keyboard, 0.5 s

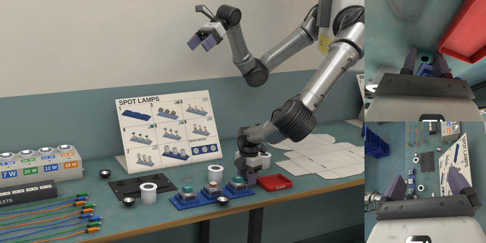R 66 253 1690, -67 60 -44, -49 10 87, 94. L 252 728 1530, 0 100 0, 61 0 -80, 39. Base. Camera 746, 0 31 95, 100 -1 0

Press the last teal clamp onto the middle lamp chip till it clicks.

L> a1 x23
